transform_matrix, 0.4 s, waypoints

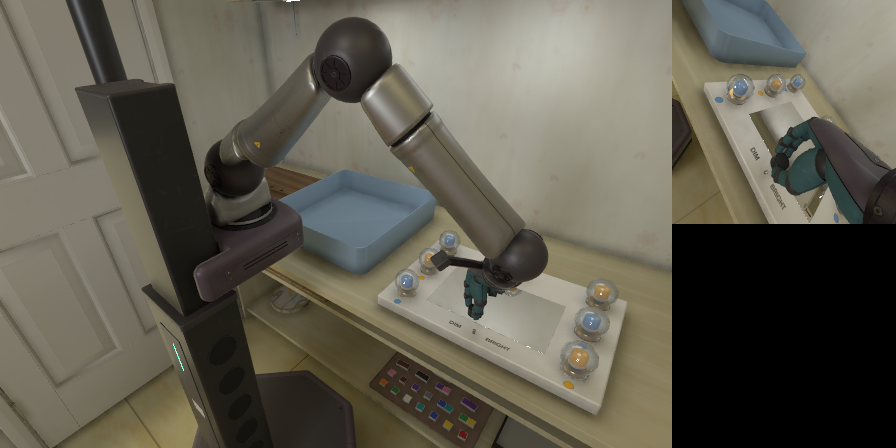R 267 -437 94, 0 0 -100, 86 51 1, 19, tips 15 29 124, 24 62 125, 6 65 125, -10 43 56, -22 42 51. Base. Camera -302 -609 606, 63 60 -49, 66 -75 -5
matrix: -0.512 0.859 0.004 0.267 0.859 0.512 0.005 -0.437 0.002 0.006 -1.000 0.094; gripper: 0.019; thumb: 0.015 0.029 0.124; index: 0.024 0.062 0.125; middle: 0.006 0.065 0.125; ring: -0.010 0.043 0.056; little: -0.022 0.042 0.051
base: 0.000 0.000 0.000

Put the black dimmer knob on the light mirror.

matrix: -0.497 0.868 0.004 0.264 0.868 0.497 0.004 -0.446 0.001 0.005 -1.000 0.069; gripper: 0.004; thumb: 0.018 0.055 0.115; index: 0.021 0.050 0.121; middle: 0.006 0.050 0.119; little: -0.021 0.042 0.051
